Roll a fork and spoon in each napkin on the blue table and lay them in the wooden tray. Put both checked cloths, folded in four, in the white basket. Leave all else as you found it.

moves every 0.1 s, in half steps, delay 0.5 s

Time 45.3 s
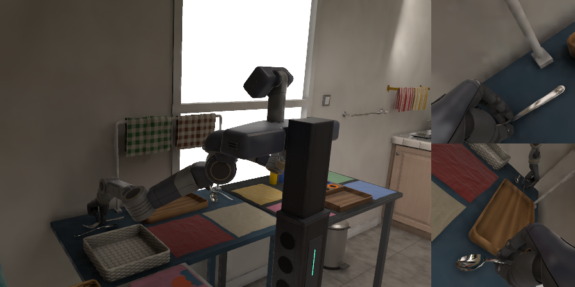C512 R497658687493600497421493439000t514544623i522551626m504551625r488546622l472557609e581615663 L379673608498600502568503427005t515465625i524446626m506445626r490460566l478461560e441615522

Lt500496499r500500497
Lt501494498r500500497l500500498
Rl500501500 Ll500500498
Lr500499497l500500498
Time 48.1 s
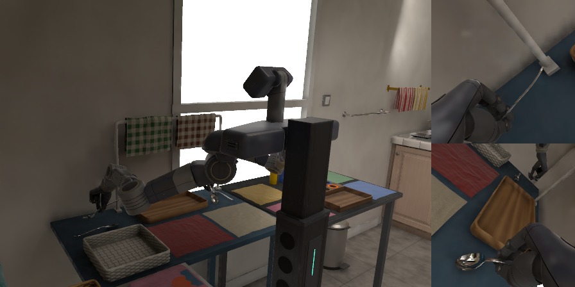C512 R498661690493600497421493439000t514544623i522551626m504551625r488546622l472559609e580615663 L380659608485599494567505426000t515458624i524449625m507448625r490459560l479459554e438608519

R501520510500502497500 L553500493497506500500
R502520511500502497500 L566498492497508500500e505504479
R501520510503502497500 L574498492497508500500e505504479
R500518508 L584498491497508500500t501495498i499503499e507510480
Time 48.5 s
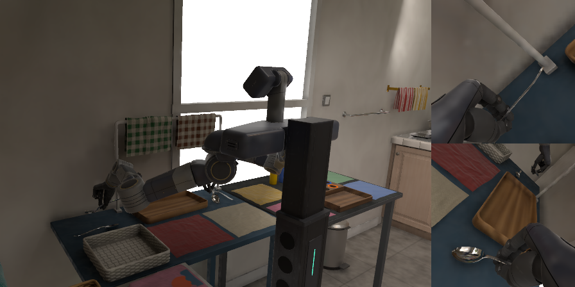C512 R499665693493600497421493439000t514544623i522551626m504551625r488546622l472559609e578614663 L384655607479597489565505424000t515458624i524449625m507448625r490459560l479459554e437607518

R501516507500500497500t501505498i499495498 L592498492499508499500t501494497i499504499m499503498r499499499l500500499e509514481
R500510506500500497500t502506498 L598498489499508499500t501493497m499504498r499499498e509514486
R500506503 L601498489496508498500t501492497i498505498l500499498e508512490
Rt501503499i499497499m500501500r500502500l501501500 L601500489496508498500t501491497m500504498r500499498l500499498e507514496
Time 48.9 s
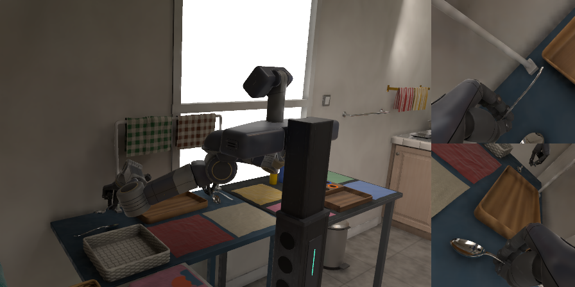C512 R499670696496600498420495440000t514544623i522551626m504551625r488546622l472559609e574614663 L397655606478597488561504421000t515458624i524449625m507448625r490459560l479459554e439608513

Rt501498500i499500499m500503500r500506500l500500501 L602500491497508500500t501489497i498505498m500505498r500499498e507514502
Rt501489501i500512501m500509500r499517502l500505501 L601500489499506499500r500499498e505514506
Rt501494501i500504500m500504501r500508500l500499500 L598498489497506497500l500500499e504514513
Rt501488501i500511500m500510501r500511500l500507500 L591500490497506497500e503514519
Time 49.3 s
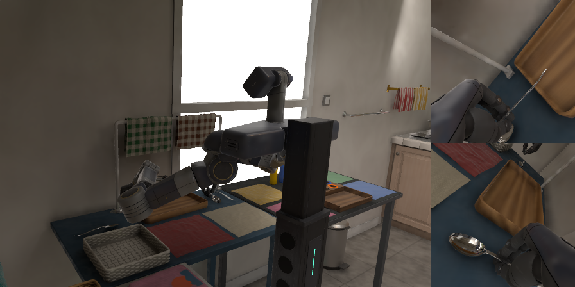C512 R498673697497600498420497440000t514544623i522551626m504551625r488546622l472559609e572613663 L415655604478597488557503418000t515457624i524450625m506449625r490458559l478459553e440611509

R501498499t500497500i500502499m500503500r500502499l500501500 L585500490497504500500i498506498e502516523
R503492497t500492500i500508499m500508499r500509500l500508500 L574500489497504500500e502514523
R504482496t500498500i500502500m500502500r500503500l500502500 L566500489e502512523
R506474495t500493500i500506500m500506500r500507500l501506500 L557502488t501491497i499506498e502512523
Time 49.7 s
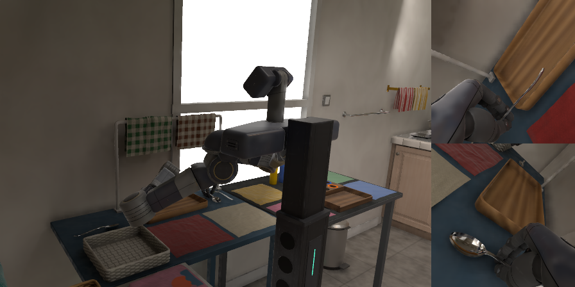C512 R498673697497600498420497440007t515537624i521559626m504558625r487559623l472561610e571613663 L439655601478597488552501414000t515456624i524449625m506449625r490457556l478458552e442615509

R505468493t500497500i500503500m500503500r500503500l501503500 L553508490t501493497i499505498m500504498
R505470493t500494500i500505500m500505500r500505500l500505500 L550514490
R503478494 L549520488
R502488496m500503500 L543526491t501494498i499503499m499503499
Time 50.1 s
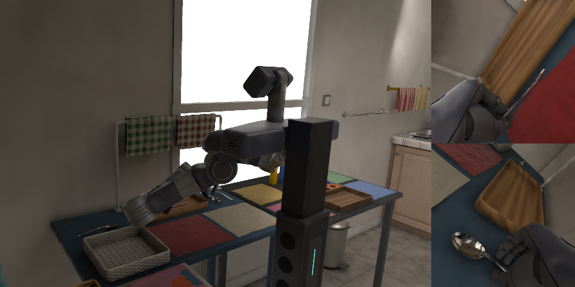C512 R499671697497600498420497440019t515530624i521564625m504564625r487565622l472567609e572613663 L456655599477597487549500413000t515456624i523449626m506449625r490457556l478458551e443618514

R503494497t500499500 L539528492t501495499r500500501l501501501
L529528493r500501502l501501502
L519526494
L510524496501500499500t501493498
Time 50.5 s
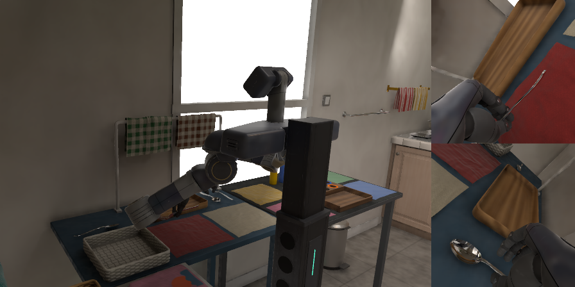C512 R499666696497600498420497440029t515525624i521569625m504569625r487570622l472571610e575612664 L467658597478597487549500413000t515457624i524450625m507449625r490457556l478458551e445622518

L503522497503500497500t501492497i499504498m500503498
L500520497503500497500i499505498m500504498r500499499l500500499
L499518499503500494500t501494498i499504499m500503498
L499514499503500494500t501495498i499503499e498494486
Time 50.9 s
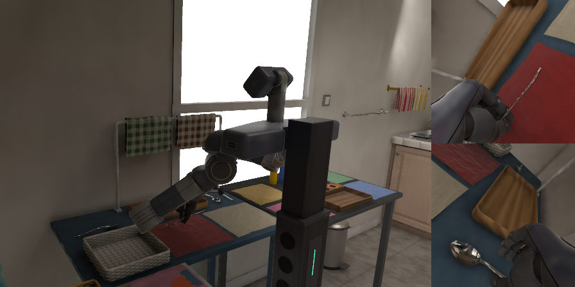C512 R500665696497600498420497440031t515524624i521570625m504570625r487570622l472572609e575612664 L473664596477597487549500413000t515458625i524450626m506449626r490458558l478459552e447625519

L500510497503500497500m500502499r500500501l501500501
hold
L501502499t501492497m500503498
Lt502491497
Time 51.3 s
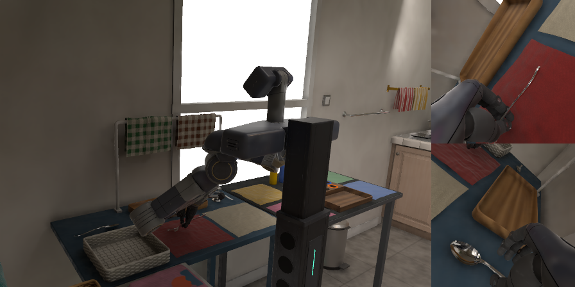C512 R500665696497600498420497440031t515524624i521570625m504570625r487570622l472572609e575612664 L473669596479597489549501413000t515457624i524450625m506449625r490458558l478459553e448626517

Lr500500499l500500499
Lt502491497i500502499
L501498499503498497500r500500498l500499499
L501500499504494496500t502490497m500503499l500499499
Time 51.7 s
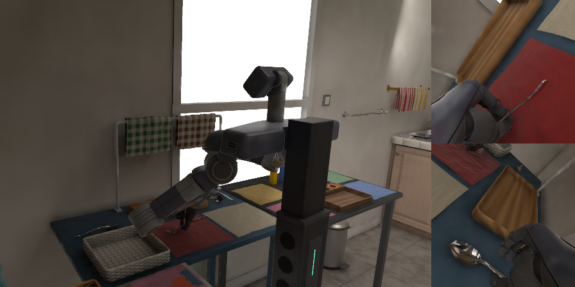C512 R500665696497600498420497440031t515524624i521570625m504570625r487570622l472572609e575612664 L473671596481598490549501413000t514458624i523452625m506449625r490458558l479459553e448625515

L500502497506488495500r500499499
L499504499507484493500m499504499
L499504499509482492500t501491498m499503499
L500504497509484492500t501493498i499501500r500500501
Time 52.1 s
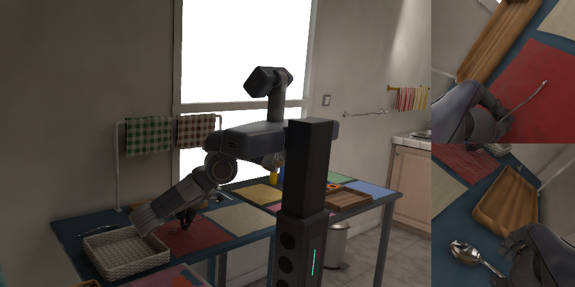C512 R500665696497600498420497440031t515524624i521570625m504570625r487570622l472572609e575612664 L473671596482598491550501413000t514458624i524452625m506450625r490458558l478459552e448626514

L500504497507486493500r500501501l501501501
L500504497506490495500t501494498m500502499
Lt500498500i500501500m500501500l500500501
Lt500501500i500501500m500499500r500499499l500499499
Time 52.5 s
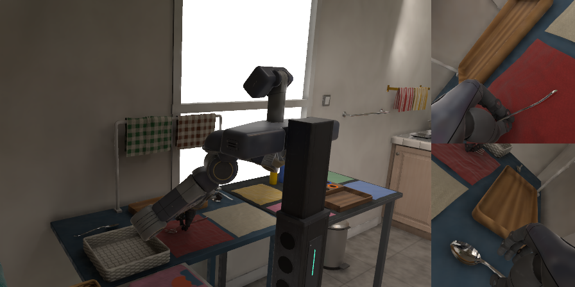C512 R500665696497600498420497440031t515524624i521570625m504570625r487570622l472572609e575612664 L473672596488599495559503419000t514458624i524452625m506450625r490457557l478458551e451628512

Lt500502500i500499500m500498500
Lt500504500i500498501m500497500
L501498499t500504500i501494502m500496500
Lt501510500i501487501m500489500r500502503l500500502
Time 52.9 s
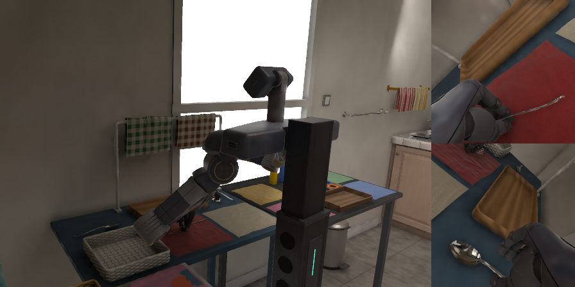C512 R500665696497600498420497440031t515524624i521570625m504570625r487570622l472572609e575612664 L473673596492600498565504424000t514458625i524451625m506450625r490458558l479459552e453630510

Lt501512500i500486500m500488500r500501504l500501503
Lt501509500i499490499r500502506l500501503
Li499493499l501503504
Lt500501499r499500503l501502504
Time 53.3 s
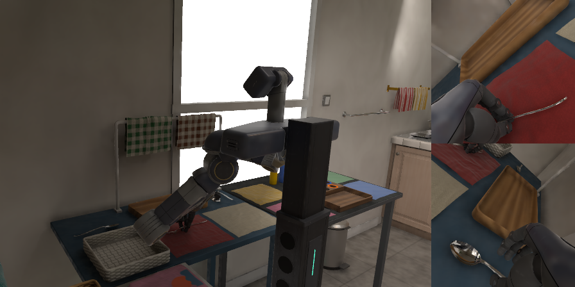C512 R500665696497600498420497440031t515524624i521570625m504570625r487570622l472572609e575612664 L473673596492600498565504424000t514461625i524450626m506447626r490457557l478458551e453630509

Lr500500502
Lr500500502
Ll500500502
Lr500501501
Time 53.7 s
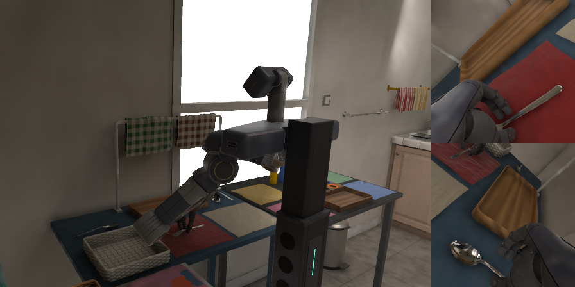C512 R500665696497600498420497440031t515524624i521570625m504570625r487570622l472572609e575612664 L473673596492600498565504424022t515472625i524436626m506435626r490459562l478460555e453630509

Lr500501501
hold
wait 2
L500488500501500499500t500502500i500498500m500498499
L499476499503500497500t500504500i500496500m500495499
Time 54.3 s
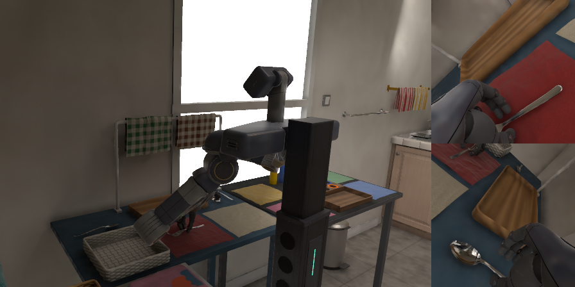C512 R500665696497600498420497440031t515524624i521570625m504570625r487570622l472572609e575612664 L473673596492600498565504424023t515473624i523434625m506434626r490460566l479461559e453630509

L497464497504502496500
L496456498506502495500t500504500i500496500m500496500
L496460498505502493500t500503500i500497500m500497500
L499472499
L501484499501500499500
Le494494500
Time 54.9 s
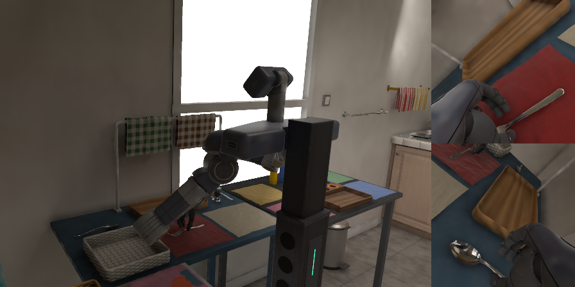C512 R500665696497600498420497440031t515524624i521570625m504570625r487570622l472572609e575612664 L473669596494600500565504424029t515475624i523432625m506431625r490460566l479461559e453630509

hold
hold
hold
hold
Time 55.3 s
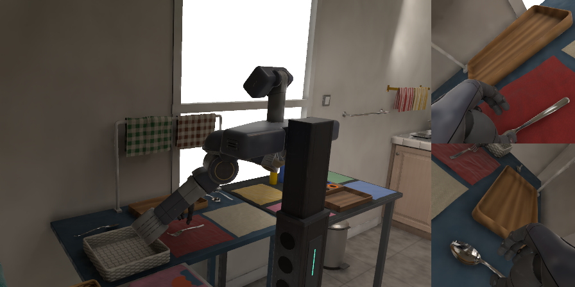C512 R500665696497600498420497440031t515524624i521570625m504570625r487570622l472572609e575612664 L472662596497600502564503423035t515478624i523428625m506428625r490460566l479461559e452628507

L499500499
L499502499
hold
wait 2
Rt500499500i500502500
